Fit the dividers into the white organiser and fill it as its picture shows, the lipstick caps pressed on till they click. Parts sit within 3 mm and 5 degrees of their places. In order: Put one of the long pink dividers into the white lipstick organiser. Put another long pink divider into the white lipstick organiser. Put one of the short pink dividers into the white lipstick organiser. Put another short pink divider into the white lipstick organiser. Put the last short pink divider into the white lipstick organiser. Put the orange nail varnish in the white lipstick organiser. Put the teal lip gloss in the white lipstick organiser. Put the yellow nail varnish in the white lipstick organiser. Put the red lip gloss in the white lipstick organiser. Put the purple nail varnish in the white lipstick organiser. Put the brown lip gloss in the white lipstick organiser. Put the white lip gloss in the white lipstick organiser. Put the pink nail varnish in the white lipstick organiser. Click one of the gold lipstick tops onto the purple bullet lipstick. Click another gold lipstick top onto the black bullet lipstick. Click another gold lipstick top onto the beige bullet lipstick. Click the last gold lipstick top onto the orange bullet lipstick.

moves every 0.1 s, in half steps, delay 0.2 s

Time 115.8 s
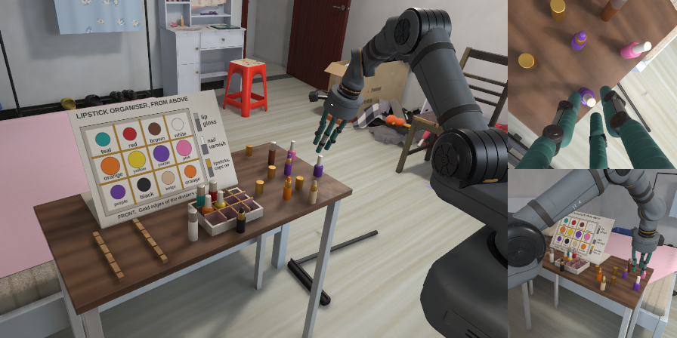C530 R566633518481595523442470576030e591533451

R500498500
hold
hold
hold
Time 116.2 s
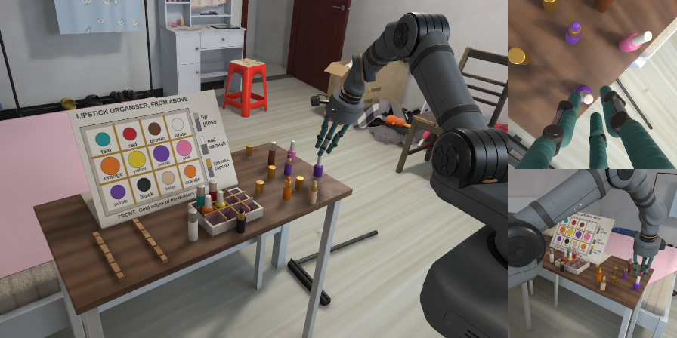C530 R566634519481595524443469576031e591534451

hold
R497500499
hold
hold
hold
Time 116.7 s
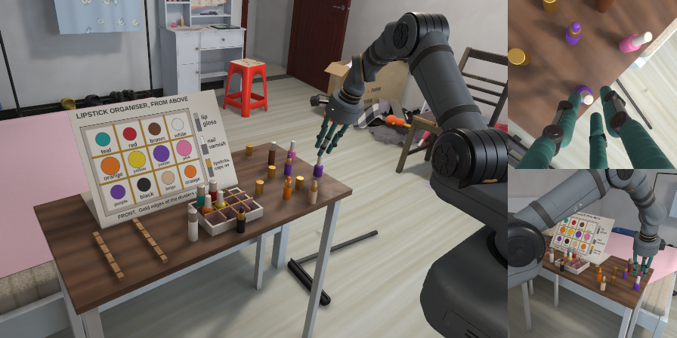C530 R566634519481595524443469576030e591534451

R494518508
R488534515
R491538511
R497530503502502499481
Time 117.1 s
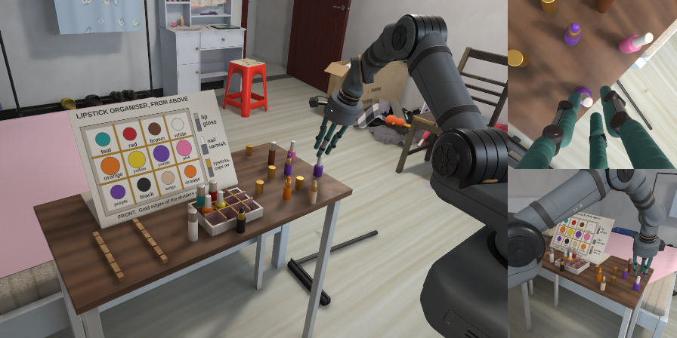C530 R564639521481595524442470576030e590537453

R502516499
R499506498500500500500
hold
R500502500
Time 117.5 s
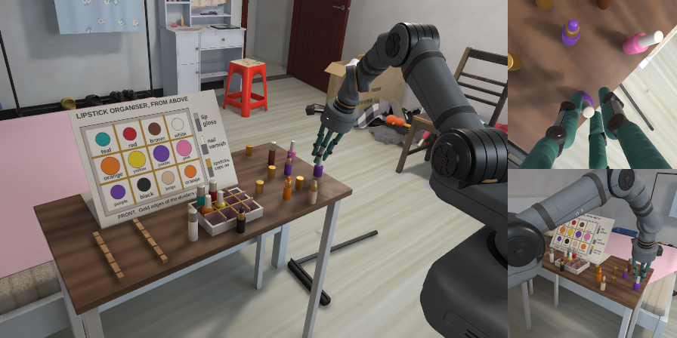C530 R564642521482595524443470576020e589540455

hold
hold
hold
hold
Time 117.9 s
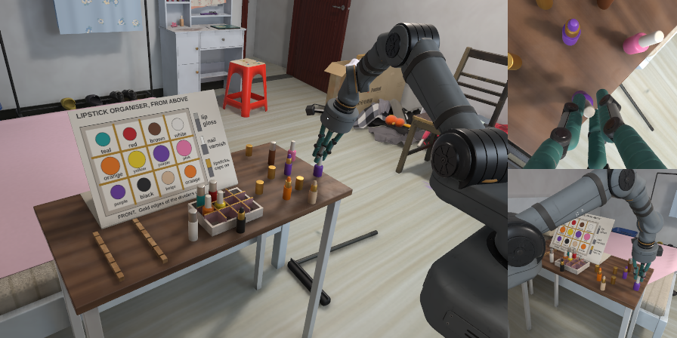C530 R564642521481595524443469576019e589540455

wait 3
R500486500
R495470497500498500500
R482450485500494500500
R465442470500492500500
R442450452500490500500
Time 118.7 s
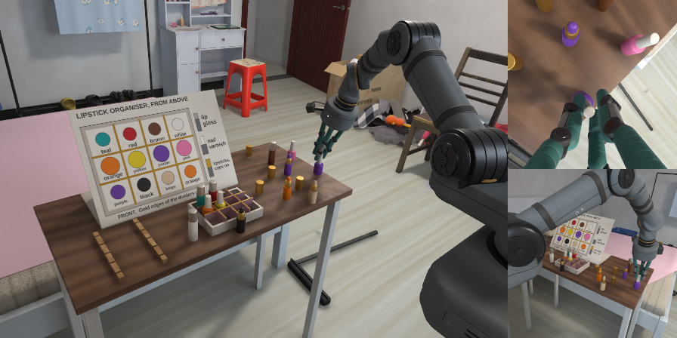C530 R563638520481595524442469576019e589536452

R425468439499490498500
R418482432499490498500
R418490430498490501500
R420494432498490501500
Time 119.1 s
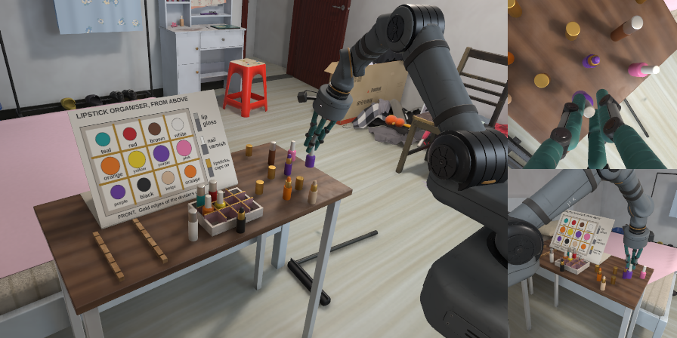C530 R550628509480595523437469571019e580528442

R420494432498488501500
R418494430500488500500
R415494429500490500500
R417496428499490498500
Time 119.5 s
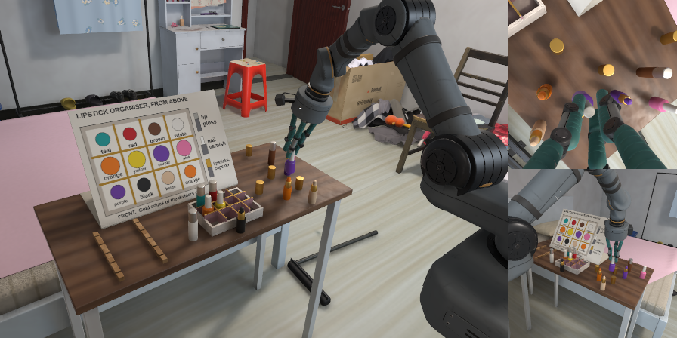C530 R530627492477595521430469565019e571524433

R418496430500488500500
R418494430500488500500
R418494430500488500500
R415496429500490500500
